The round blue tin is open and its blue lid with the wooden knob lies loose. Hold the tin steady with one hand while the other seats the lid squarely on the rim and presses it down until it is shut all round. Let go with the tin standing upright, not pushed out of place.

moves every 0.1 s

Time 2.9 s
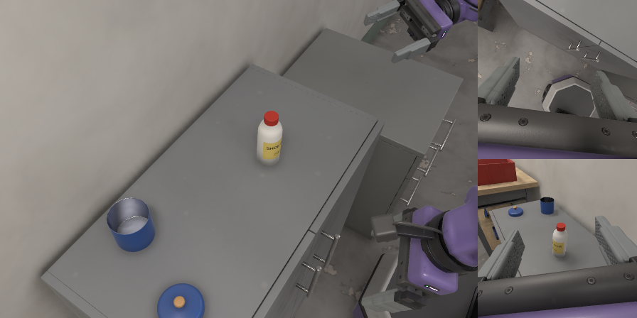C552 R572633428409516461458477588094e692610494 L550646310468593518529491595094e617639249

L500500500500500500460
L492504500500500501460
L480510501500499504462
L465518502500499506500
L452525503501498509500
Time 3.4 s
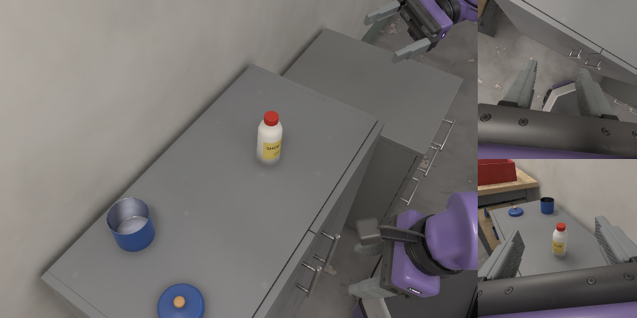C552 R572633428409516461458477588094e692610494 L543649311464591518528492596052e615640250

L444530503501498510500
L439533503501497512500
L438534503500497512500
L437534504500497513500
L437534504500497513500
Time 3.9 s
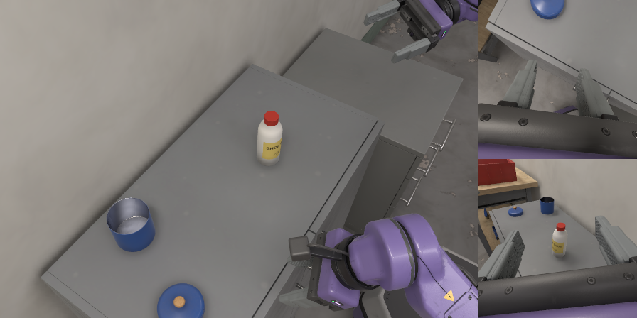C552 R572633428409516461458477588094e692610494 L518662312450585518526495597052e607644252

L437535504501497513500
L438535503501497513500
L439536503501498513500
L441536504500498512500
L443537504500498512500
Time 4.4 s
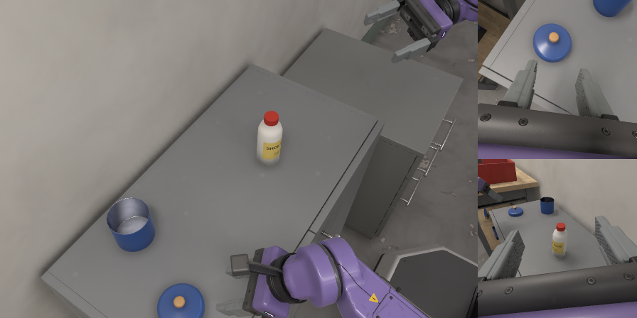C552 R572633428409516461458477588094e692610494 L494677314437576516523498597052e597641254

L449535504500498511500e468484511
L458531504501498510500
L471522503501498507500
L485513502
hold
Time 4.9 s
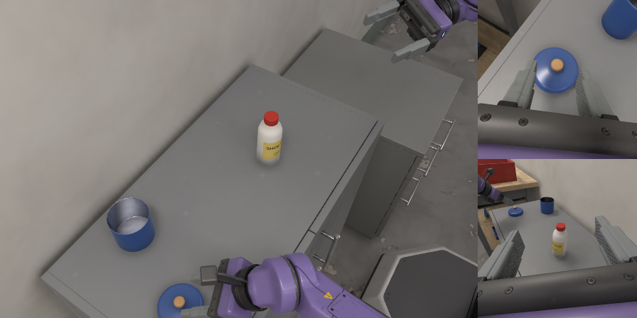C552 R572633428409516461458477588094e692610494 L480687315429569515520500598052e586635258

L499501500500500501500
hold
hold
L493507502500500500490
L486514505
L480522506
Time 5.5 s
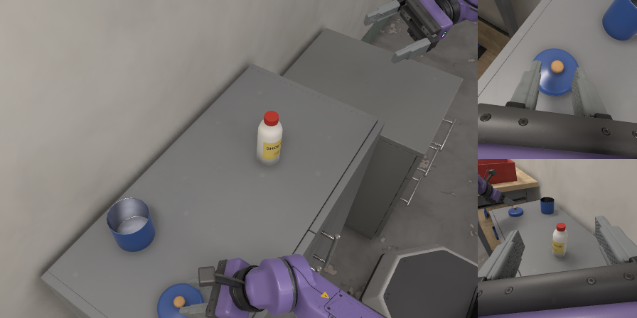C552 R572633428409516461458477588094e692610494 L478689316429568515520500598042e583632260

L480524506
L483523504
L487519503
hold
L497506501
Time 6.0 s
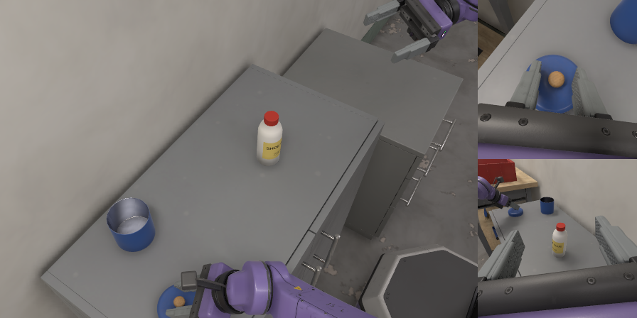C552 R572633428409516461458477588094e692610494 L471698318429569515520500598042e573623267

hold
L500500500
hold
hold
L500500500500500501460
L500500500500500501460
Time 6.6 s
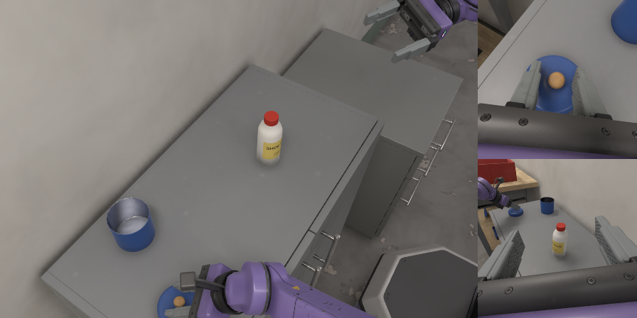C552 R572633428409516461458477588094e692610494 L471698318429568515520500598042e572623268

L500500500500500500460
L500499500500500500480
hold
hold
L504497504500501500500
L510491511500502500500
